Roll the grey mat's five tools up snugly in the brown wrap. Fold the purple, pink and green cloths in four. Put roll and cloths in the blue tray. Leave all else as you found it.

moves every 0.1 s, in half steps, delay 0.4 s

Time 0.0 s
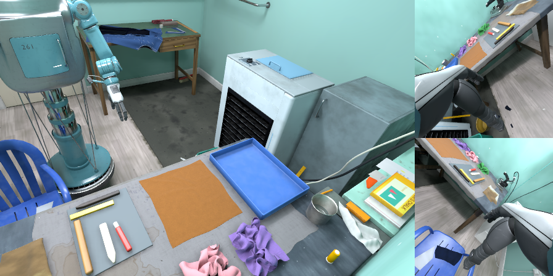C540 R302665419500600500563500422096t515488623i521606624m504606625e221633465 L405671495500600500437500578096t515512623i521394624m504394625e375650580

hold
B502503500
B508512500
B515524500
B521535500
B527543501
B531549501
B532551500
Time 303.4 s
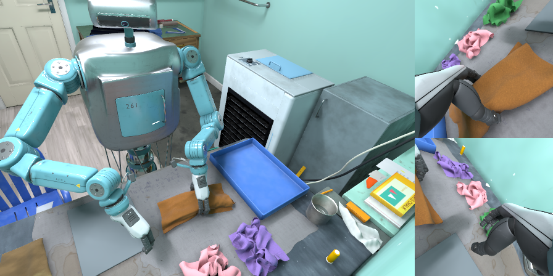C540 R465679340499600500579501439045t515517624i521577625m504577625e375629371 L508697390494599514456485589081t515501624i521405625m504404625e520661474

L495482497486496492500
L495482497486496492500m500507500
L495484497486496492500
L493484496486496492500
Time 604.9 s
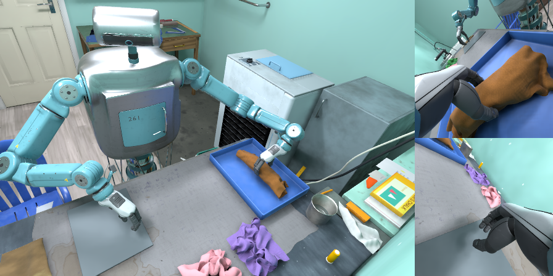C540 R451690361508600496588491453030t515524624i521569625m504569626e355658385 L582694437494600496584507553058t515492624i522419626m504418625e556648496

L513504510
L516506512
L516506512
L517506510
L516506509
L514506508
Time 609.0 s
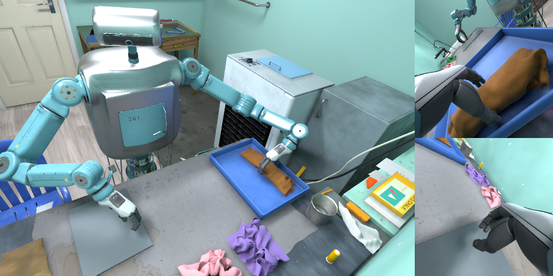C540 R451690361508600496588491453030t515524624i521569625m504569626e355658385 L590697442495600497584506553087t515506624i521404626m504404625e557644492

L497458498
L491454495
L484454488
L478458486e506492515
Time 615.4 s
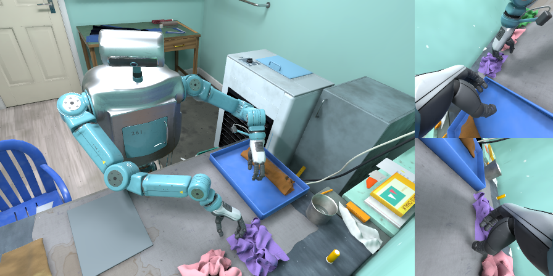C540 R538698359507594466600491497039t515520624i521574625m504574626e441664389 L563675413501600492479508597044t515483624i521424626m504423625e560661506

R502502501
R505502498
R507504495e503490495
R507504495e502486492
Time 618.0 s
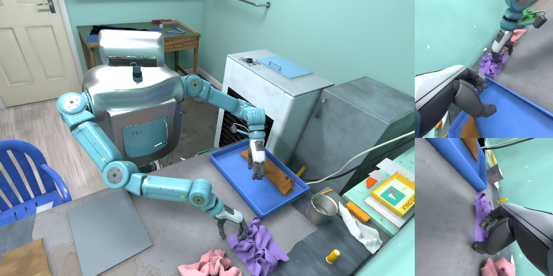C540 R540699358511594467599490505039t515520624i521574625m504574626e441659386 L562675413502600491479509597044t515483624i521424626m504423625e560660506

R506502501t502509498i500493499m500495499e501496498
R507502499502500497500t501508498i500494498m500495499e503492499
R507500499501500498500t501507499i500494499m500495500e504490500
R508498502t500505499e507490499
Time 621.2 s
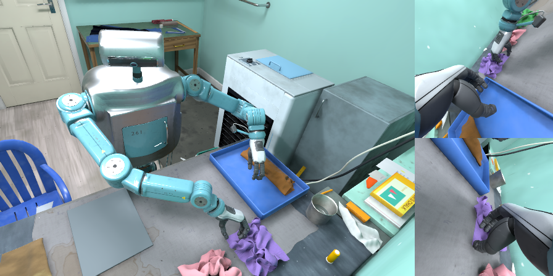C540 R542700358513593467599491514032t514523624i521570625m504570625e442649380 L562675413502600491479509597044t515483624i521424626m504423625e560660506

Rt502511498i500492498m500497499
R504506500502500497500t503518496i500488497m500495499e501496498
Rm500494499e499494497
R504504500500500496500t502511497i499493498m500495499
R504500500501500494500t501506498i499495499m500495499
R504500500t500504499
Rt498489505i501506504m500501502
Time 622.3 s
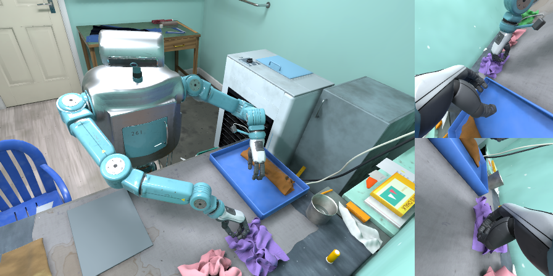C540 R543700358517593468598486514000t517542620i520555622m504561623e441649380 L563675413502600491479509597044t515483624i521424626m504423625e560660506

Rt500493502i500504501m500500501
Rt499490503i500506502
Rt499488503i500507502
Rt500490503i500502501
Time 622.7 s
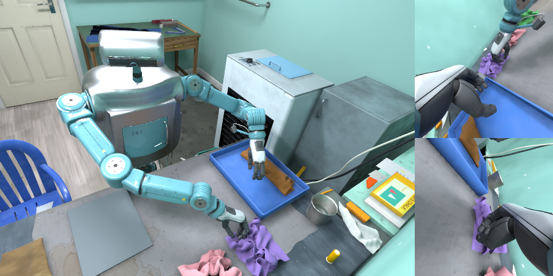C540 R543700359517593468598486514004t516539622i521557624m504561625e442648380 L563675413502600491479509597044t515483624i521424626m504423625e560660506

R498504499500500500500t500491502
Rt500491502i500499500
R497504498t501489502i500502500m500503500 L499500497t500496500i500504500m500503500
R496496500t501483501i500508500m500508500 L499502490t500494500i500506500m500505500
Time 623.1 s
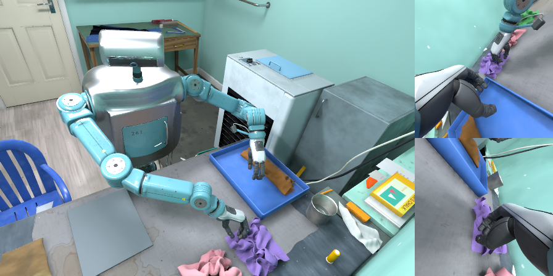C540 R544700359518593468598486514009t515536623i521561625m504561625e442648380 L563675414502600491479509597044t515483624i521424626m504423625e560660506

R493490501t502483500m500508500 L499506486500498500500
R490484501t502487499 L499508481t500496500i500506500m500505500
R486478504t501500499 L498506478501498498500t500496500m500505500
R478474506500502500500t500507500 L498508467503496499500
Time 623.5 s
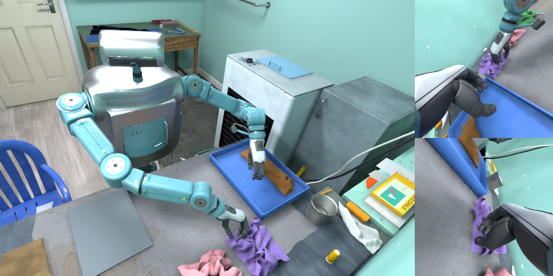C540 R544699359518593468598486514018t514530625i521562626m504562626e441648380 L562675413502600491479509597041t515481624i521426626m504425625e560660506

R466472508503506499500t499508500 L498512458502494501500t500496499i500503499m500501499
R452472507504510500500 L499514453502492501500t500499500i499500500m500501500
R445472508506514501500 L500512452502492501500t500497499i500502499m500501500
R441476508509516500500t500501500e448492466 L499510453501492498500t501492499i500506499m500503500
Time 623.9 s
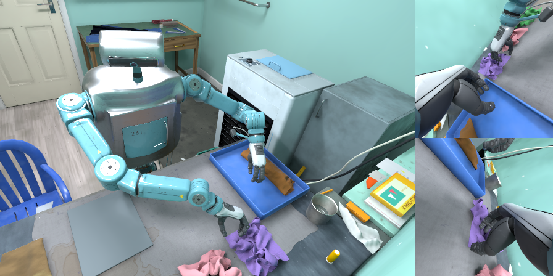C540 R541696360518593468598486513037t516517624i521569626m504569626e439647377 L562676409502600492477508597029t515476624i521432626m504431625e559662502

R439480507511516501500 L499512456501492498500t500502500i500499500m500499500
R438482504511516501500 L500510459502494501500t500503501m500500501
R438484504511518501500t500498500i500503500m500503500 L502512464502494501500
R438486504509516500500t500493500i500508500m500508500 L503512467500494500500
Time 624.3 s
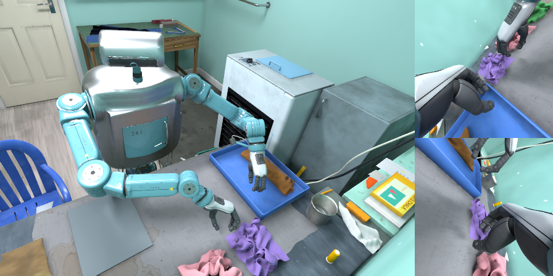C540 R531690361515594470599486505031t515523625i521569626m504569626e429647370 L562679399502600494472507596024t515472624i521435625m504433625e558665491

R437486506510516499500m500507500 L501512466500494500500
R435486505510514499500 L502510469500494500500
R436488503509512500500 L502514471
R436486503509512500500 L502514471500496500500
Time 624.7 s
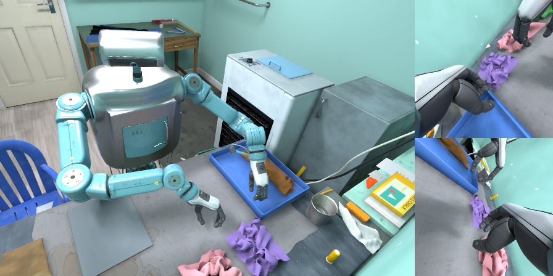C540 R519686362512596474599486493031t515523625i521570626m504570626e418646364 L562681392502600495468505595025t515474624i521433625m504433626e556665482

R436486503510512499500e442494488 L501514473502496501500
R435488502510512499500e440492489 L500512475503496499500
R435490502510512499500 L502512476501496498500
R436490500510510499500 L503514479500496500500
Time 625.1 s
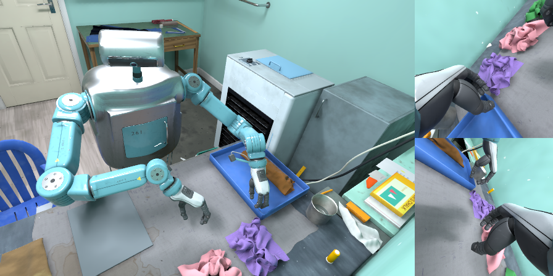C540 R504683364511597480597486481045t515517625i521577626m504577626e406647361 L563684384501600495464505593026t515474624i521433625m504433626e554666476

R436490500510510499500 L502514480
R436492500511510497500 L503514483500498500500
R436494500511510497500 L503514486
R443496500508508498500 L502512488500498500500
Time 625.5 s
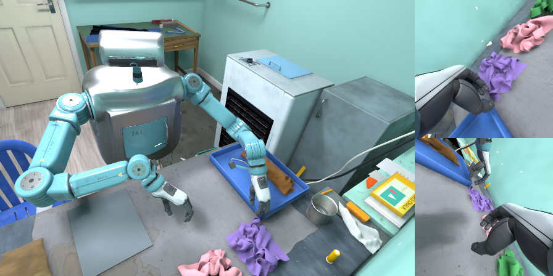C540 R490680365511598486595486471045t515517625i521577626m504577626e393646359 L563687379502600497461504592026t515474624i521433625m504433626e552666471

R454496500507506499500 L501508489500498500500
R475498500
hold
R500502500500500500500
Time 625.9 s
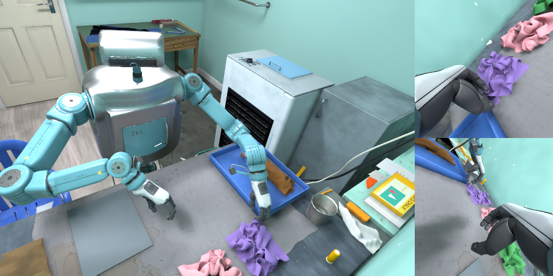C540 R476679365512599492592486463045t515517625i521577626m504577626e379646359 L563690375501600497460503592026t515474624i521433625m504433626e551667468

hold
hold
L503508502
L506514501
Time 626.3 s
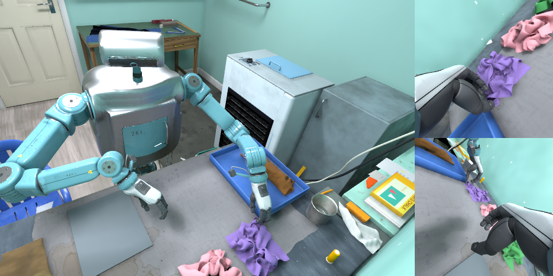C540 R472678365513599495591486461045t515517625i521577626m504577626e373645360 L564690374501600497459503591026t515474624i521433625m504433626e550667467

L507514499
L505514498
L503516499
L500516500
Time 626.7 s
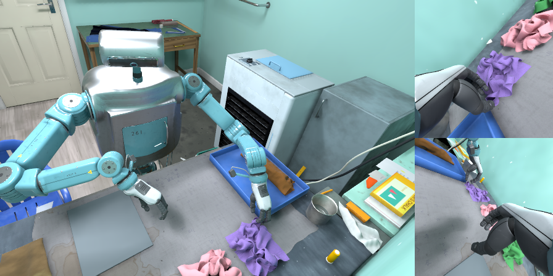C540 R472679365513599494591486461045t515517625i521577626m504577626e373645361 L564691375501600497459503591026t515474624i521433625m504433626e550667467

L500514500
L500514500
L500514500
L500512500
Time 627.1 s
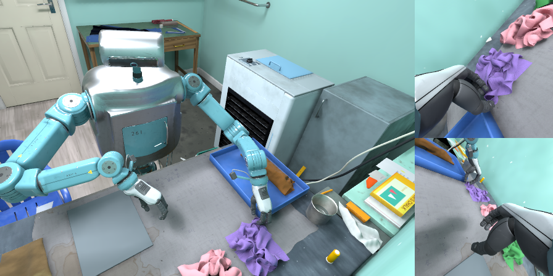C540 R472679365513599494591486461045t515517625i521577626m504577626e373645361 L565694374501600497459503591026t515474624i521433625m504433626e550668467

L500508500
hold
hold
hold
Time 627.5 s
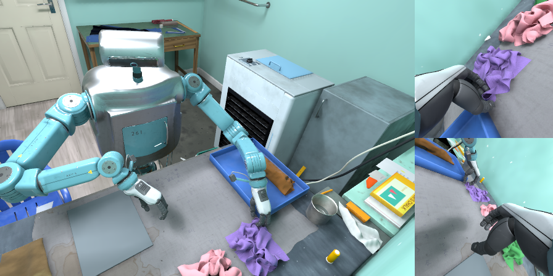C540 R472679365513599494591486461045t515517625i521577626m504577626e373645361 L565697374501600497459503591026t515474624i521433625m504433626e549669468

Lt500499500m500501499
Lt500493499i500503500m500503499
Lt500498500i500501500
Lt500496499i500502499
Lt501489497i500507498m500504499
Lt500499500i500501500m501500500
Lt500496499i500503500m500501500
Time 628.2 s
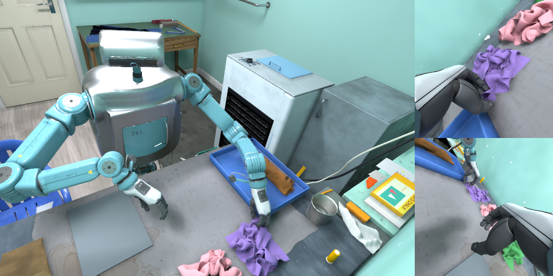C540 R472679365513599494591486461045t515517625i521577626m504577626e373645361 L565698374501600497459503591023t515472624i521434625m504434625e549669468

Lt499503502i500499502m500501501
Lt500498500i500501500m500501500
Lt501489497i500507498m500505499
Lt502481493i500512495m500508497
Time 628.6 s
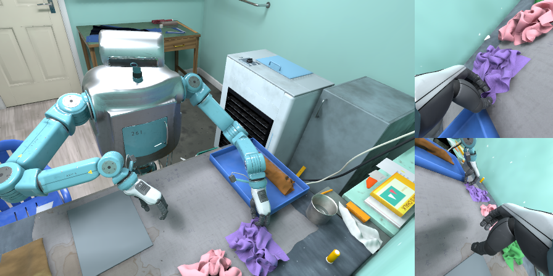C540 R472679365513599494591486461045t515517625i521577626m504577626e373645361 L565698374501600497459503591011t516464623i521439624m504437624e549669468

Lt501487495i500508497m500506498
Lt501488495i499508497m500505498
Li499509497
Lt502488495
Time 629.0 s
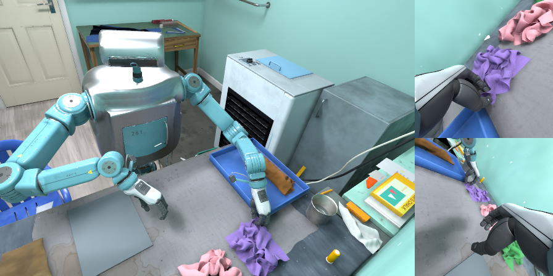C540 R472679365513599494591486461045t515517625i521577626m504577626e373645361 L565698374501600497459503591003t516460622i521442624m504440624e549669468

L501502498t502488495i500510497m500504499
Lt502487495i499511496
Li499511496m501505499
Lt502487495i499512496m501505498
hold
Lt503486494
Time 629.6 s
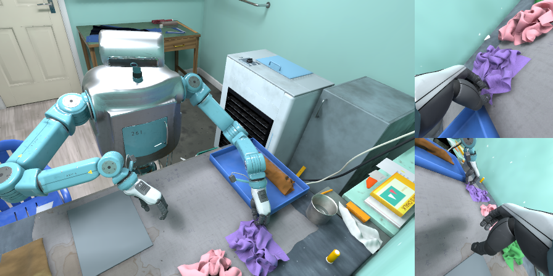C540 R472679365513599494591486461045t515517625i521577626m504577626e373645361 L565698374501600497459503591000t515456621i521443624m504444623e549669468

L501502498i499512495m500506498
hold
Lt503485494
Li500513495
hold
Lm500506497
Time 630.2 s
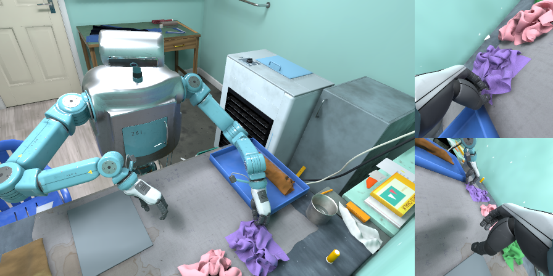C540 R472679365513599494591486461045t515517625i521577626m504577626e373645361 L565698374501600497459503591000t515456621i521443624m504444624e549669468

hold
Lt503485494
R500494500 L500496500
R500482500e500500509 L500482500e491486500
R499466502e500496516 L500464500498500499500t503485493i498513495e483470497
R499450502498500499500e503486520 L497448501m501507497e480458498
R499444502e504480518 L499444502e482456495
R501448498e505476516 L500448500e482454495
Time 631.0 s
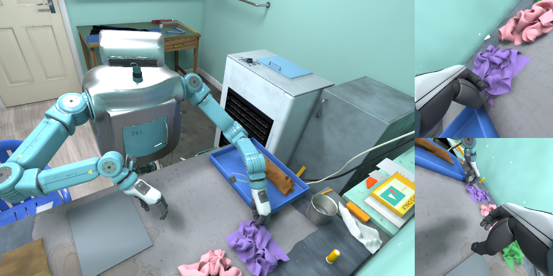C540 R472678365513599494591486461045t515517625i521577626m504577626e373645360 L565698374501600497459503591000t514455622i522444625m504445625e549669468

R500454500e503474515 L500454500t504484493e484454496
R500460500e500472516 L500460500i500514494e485456498
R500462500e500474516 L502462501e485456498
R501460498e503474515 L500462500e483456497
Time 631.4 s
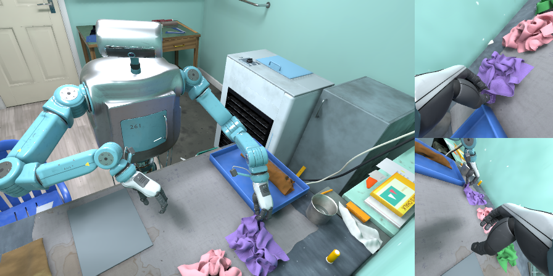C540 R471668365513599494591485461045t515517625i521577626m504577626e373642364 L565688374502600496459504591000t514455622i520444625m504445625e545662467

R501464498e504476518 L500464500e482456495
R500474500e503480520 L500472500e481458496
R500488500502500501500e503498515 L501488498e484478496
L501500498
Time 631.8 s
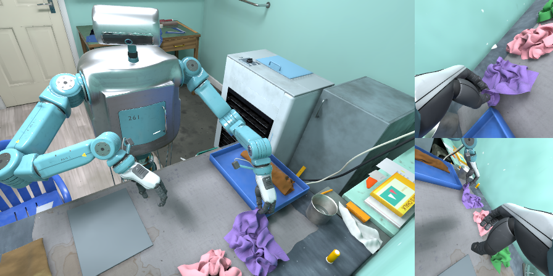C540 R472659365513599494591486462045t515517625i521577626m504577626e374637367 L565679374502600496459504591000t515455622i522444625m504445625e542652466

R501502498 L500504500502500501500
L500498500
hold
hold
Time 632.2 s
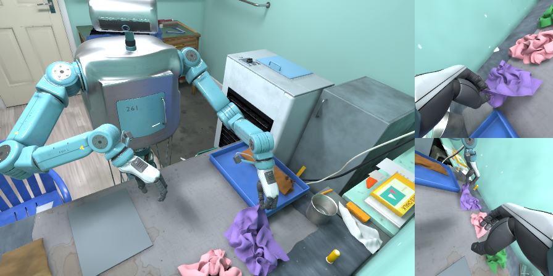C540 R472653365513599494591486461045t515517625i521577626m504577626e375633371 L565673374502600496459504591000t515455622i523445625m504445625e538644466

R492504502500502500500 L490484506
R482510504500504500500 L479468513
R475512507498506499500 L471456518
R474514506498506499500 L471454518
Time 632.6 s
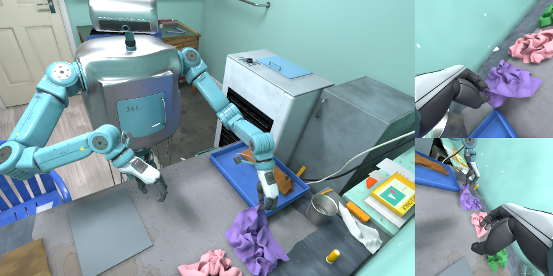C540 R472654365513599495591486461045t515517625i521577626m504577626e375634371 L565674374501600497459503591000t515455622i523445625m504445625e538645466

R476514505500506500500 L470456517
R477514503500506500500 L470456517500500500500
R479514504500506500500 L470454517
R478514506 L470454517
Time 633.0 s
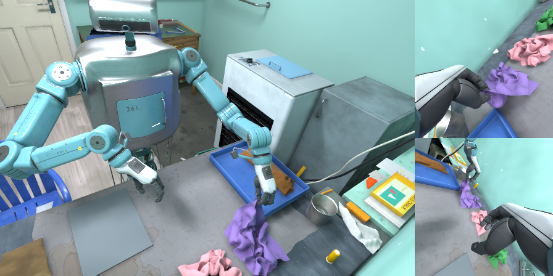C540 R469655366513599494590486459045t515517625i521577626m504577626e372634372 L561668376501600497459503591000t515455622i523445625m504445625e539645467

R481514505500504500500 L468454516
R484514505500506500500 L466452515
R484514507 L463450516
R484516507500504500500 L462448518
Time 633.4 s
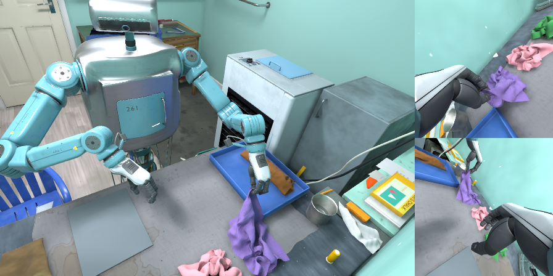C540 R464658367513599493588486455045t515517625i521577626m504577626e366636374 L555659380502600497459504591000t515455622i523445625m504445625e540645468

R483516506500504500500 L461446517
R484516505500504500500 L461446517
R485516506500504500500 L461446517
R487516507500504500500 L462446515e507470483
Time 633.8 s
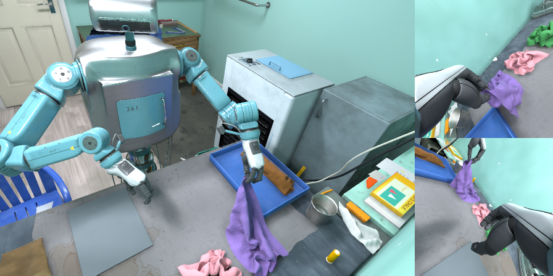C540 R460661368513599493587486452045t515517625i521577626m504577626e362636376 L548649384502600497459504591000t515455622i523445625m504445625e540643467

R487514507500504500500 L462446515e520456488
R488514505500504500500 L462446515e525448491
R490514506500504500500 L462446515e525444493
R493516505 L460448514e521442491
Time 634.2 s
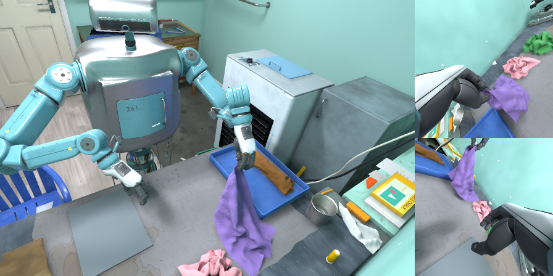C540 R457664369513599492585485450045t515517625i521577626m504577626e359637378 L541639387502600496459504591000t515455622i523445625m504445625e540640463

R494514503500502500500 L464454512e515446490
R495512504 L472462509e511454492
R498506503500502500500 L483476506e506472497
R499502502
